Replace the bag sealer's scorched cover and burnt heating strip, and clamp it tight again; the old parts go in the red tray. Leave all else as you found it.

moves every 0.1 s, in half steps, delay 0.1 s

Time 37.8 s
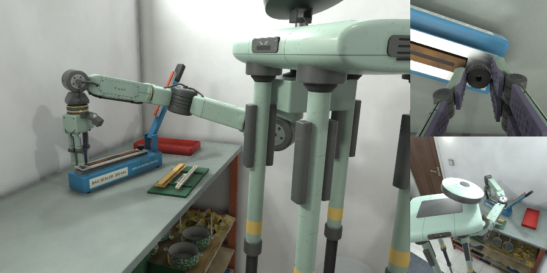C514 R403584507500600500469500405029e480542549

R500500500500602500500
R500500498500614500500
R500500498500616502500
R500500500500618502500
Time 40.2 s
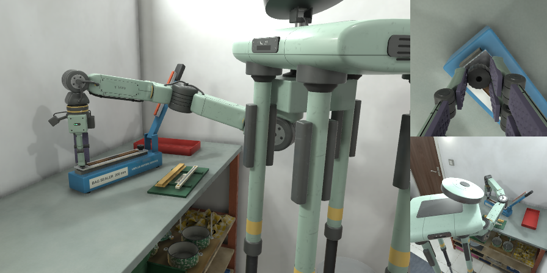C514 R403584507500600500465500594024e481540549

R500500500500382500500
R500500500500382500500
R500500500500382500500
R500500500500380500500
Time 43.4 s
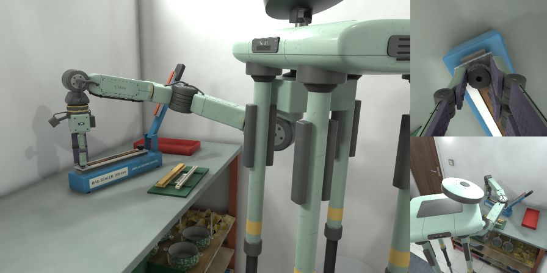C514 R403584507500600500444500583024e481540549

R500500500500392500500
R500500500500392500490
R500500500500394500500
R500500500500392500500
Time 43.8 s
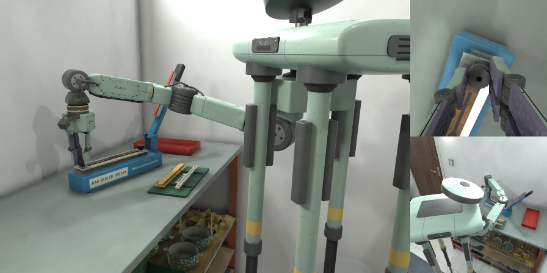C514 R403583507500600500402500517024e481541549

R500500500500394500500
R500500500500394500500
R500500500500392500500
R500500500500394500500
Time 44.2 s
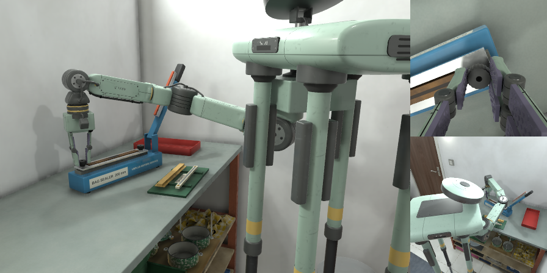C514 R403583507500600500420500440024e481542549

R500500500500404500512
R500500500500454500500
R500500500500512500500
R500500500500562500500
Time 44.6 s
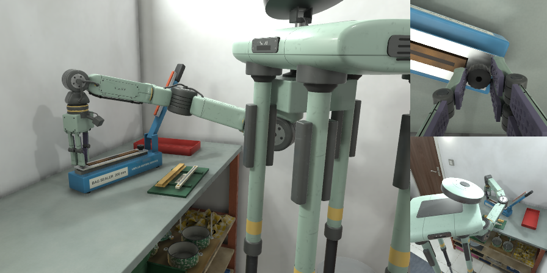C514 R403583507500600500469500405029e480543549

R500500500500594500500
R500500500500604500500e500502500
R500500500500606500500
R500500500500606500500
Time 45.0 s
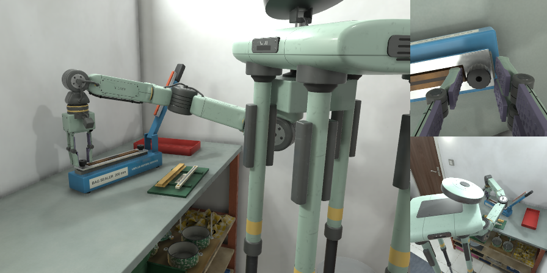C514 R403583507500600500420500440036e480542549

R500500500500606500500
R500500500500606500500
R500500500500608500500
R500500498500608500500
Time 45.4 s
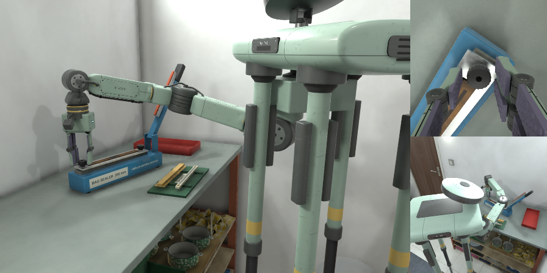C514 R403584507500600500401500516036e481541548

R500500500500608500500
R500500500500608502500
R500500500500598502481
R500500500500546500500
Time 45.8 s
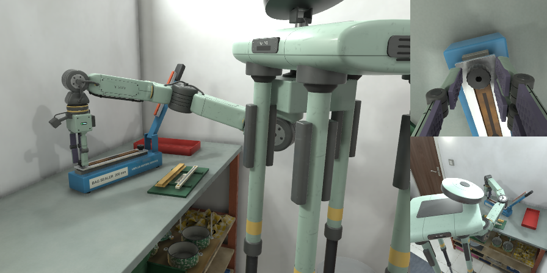C514 R403584507500600500444500583036e481540549

R500500500500488500500
R500500500500438500500
R500500500500408500500
R500498500500394500500
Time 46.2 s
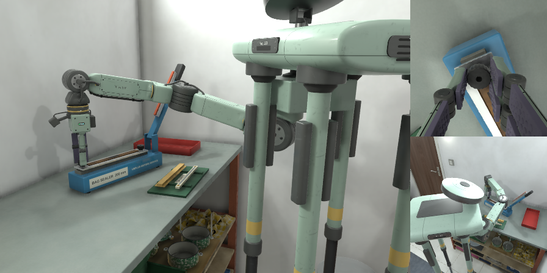C514 R403584507500600500444500583025e481540549

R500498500500392500500
R500498500500394500490
R500500500500392500500
R500500500500390500500
